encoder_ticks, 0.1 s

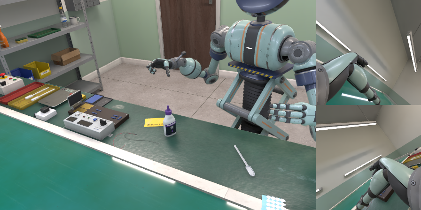R joints -16 23 27 142 44 -32 58, 460 -312 962, 75 65 -16, 64 -64 43, 80, tips 15 -12 123, 17 106 124, 4 61 109, -12 63 114. L joints 14 29 34 111 97 -57 25, 517 378 1043, 42 -91 -2, -82 -37 -43, 96, tips 15 12 123, 21 -106 124, 4 -106 125, -13 -107 122. Torso joints 270. Camera 1205 736 1488, -49 -72 -50, -79 61 -10
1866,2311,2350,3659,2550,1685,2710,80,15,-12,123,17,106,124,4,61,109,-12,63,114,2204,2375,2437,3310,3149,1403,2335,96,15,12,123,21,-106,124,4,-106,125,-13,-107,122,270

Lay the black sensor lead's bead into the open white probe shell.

1866,2311,2350,3659,2550,1685,2710,71,15,-12,123,16,106,124,6,43,79,-10,41,71,2204,2375,2437,3310,3149,1403,2335,96,15,12,123,21,-106,124,4,-106,125,-13,-107,122,270
